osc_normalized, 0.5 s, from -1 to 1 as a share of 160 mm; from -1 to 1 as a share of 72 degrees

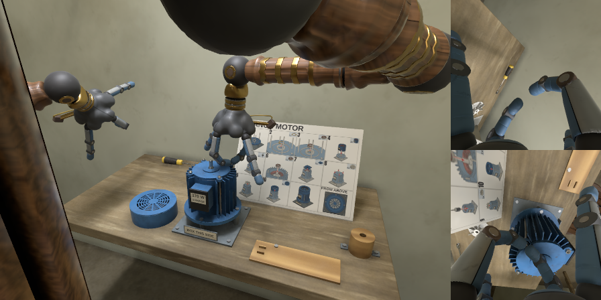R 583 -33 191, -3 8 -100, -85 52 7, 4, tips 0 -12 162, 132 0 169, 0 12 162, -134 0 167. L 581 410 289, 78 26 -57, -6 94 34, 24, tips 0 22 163, 144 0 160, 0 -22 163, -146 0 157. Base. Camera -138 -316 569, 85 35 -39, 37 -93 -2

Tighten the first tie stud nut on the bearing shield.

[0.004, -0.003, 0.000, -0.007, 0.001, -0.011, 1.00, 0.000, 0.014, -0.013, -0.023, 0.000, 0.023, 0.000, -0.021, -0.011, 0.056, 0.000, 0.034, 0.000, 0.000, 0.000, 0.000, 0.000, 0.000, 0.75, 0.000, 0.000, 0.000, 0.000, 0.000, 0.000, 0.000, 0.000, 0.000, 0.000, 0.000, 0.000, 0.000, 0.000, 0.000]
